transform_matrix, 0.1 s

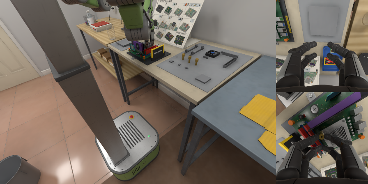R 389 93 871, 0 0 -100, 51 86 0, 10, tips 18 -13 146, 18 13 145, -18 6 145, -18 -5 145. L 460 398 952, 0 0 -100, 4 100 0, 28, tips 18 22 146, 18 -22 147, -18 -23 147, -18 22 146. Base. Camera -132 -549 1193, 37 65 -66, 80 -59 -13
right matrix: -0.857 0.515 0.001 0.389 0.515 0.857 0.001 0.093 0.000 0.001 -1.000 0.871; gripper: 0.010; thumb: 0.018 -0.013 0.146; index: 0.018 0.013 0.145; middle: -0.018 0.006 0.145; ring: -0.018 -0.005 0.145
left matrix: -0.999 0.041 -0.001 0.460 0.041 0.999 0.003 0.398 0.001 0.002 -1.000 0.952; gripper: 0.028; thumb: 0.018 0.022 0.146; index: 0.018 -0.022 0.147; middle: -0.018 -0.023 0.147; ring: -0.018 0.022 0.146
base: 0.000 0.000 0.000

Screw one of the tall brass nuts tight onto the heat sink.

right matrix: -0.857 0.515 0.000 0.388 0.515 0.857 0.001 0.093 0.000 0.001 -1.000 0.871; gripper: 0.011; thumb: 0.018 -0.014 0.146; index: 0.018 0.014 0.145; middle: -0.018 0.007 0.145; ring: -0.018 -0.006 0.145
left matrix: -0.999 0.041 0.000 0.460 0.041 0.999 0.002 0.398 0.001 0.002 -1.000 0.952; index: 0.018 -0.021 0.147; ring: -0.018 0.023 0.146
